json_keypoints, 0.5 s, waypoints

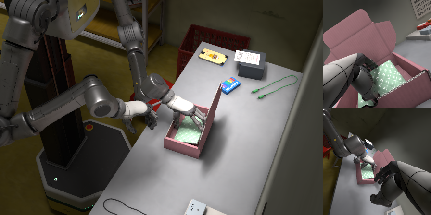R 462 -284 1066, 20 3 -98, 61 78 14, 39, tips 14 23 134, 25 79 135, 6 79 135, -12 79 132. L 594 -90 893, 37 -10 -92, -93 0 -37, 103, tips 9 9 133, 25 -109 136, 7 -111 134, -11 -110 131. Base. Camera 810 -1095 2152, -21 63 -74, 93 35 3
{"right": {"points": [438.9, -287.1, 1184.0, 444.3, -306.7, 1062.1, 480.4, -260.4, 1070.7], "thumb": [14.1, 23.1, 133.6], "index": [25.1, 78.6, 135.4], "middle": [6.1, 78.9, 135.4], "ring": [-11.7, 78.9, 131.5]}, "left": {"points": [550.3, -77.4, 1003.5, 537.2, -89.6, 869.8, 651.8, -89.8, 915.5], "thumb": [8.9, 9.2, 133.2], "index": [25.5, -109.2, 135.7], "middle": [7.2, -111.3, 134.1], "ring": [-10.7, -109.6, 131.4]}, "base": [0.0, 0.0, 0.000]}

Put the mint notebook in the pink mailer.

{"right": {"points": [438.6, -286.8, 1184.1, 444.1, -306.2, 1062.2, 480.0, -260.1, 1070.8], "thumb": [14.4, 23.2, 133.7], "index": [25.0, 78.0, 135.4], "middle": [6.0, 78.7, 135.0]}, "left": {"points": [575.8, -77.2, 996.2, 542.0, -89.4, 869.6, 648.7, -89.5, 887.3], "thumb": [4.9, -13.1, 136.3], "index": [24.3, -92.6, 138.6], "middle": [6.2, -107.3, 135.1], "ring": [-10.4, -103.8, 132.4]}, "base": [0.0, -0.1, 0.000]}
